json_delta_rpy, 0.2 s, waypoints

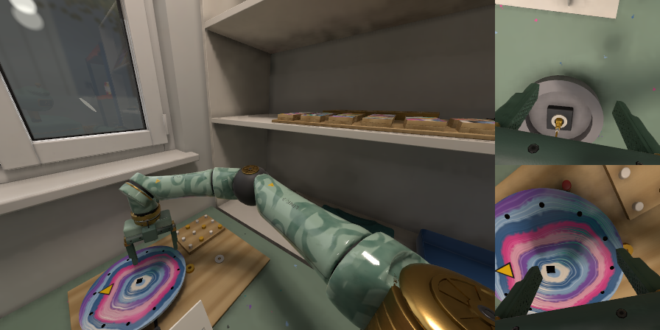R 643 -169 101, -1 1 -100, -32 -95 -1, 96. L 486 224 122, 0 0 -100, 12 99 0, 95. Base. Camera 188 -70 518, 62 -70 -35, -75 -66 0

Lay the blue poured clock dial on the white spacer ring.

{"right": {"position": {"x": 6.4, "y": -9.4, "z": -0.7}, "rotation": {"roll": -0.4, "pitch": -0.2, "yaw": 24.5}, "grip": 0.82}, "left": {"position": {"x": 23.8, "y": -48.9, "z": -4.6}, "rotation": {"roll": 0.0, "pitch": 0.0, "yaw": -18.0}, "grip": 0.76}, "base": {"forward": 0.1, "left": -0.2, "turn_left": 0.0}}
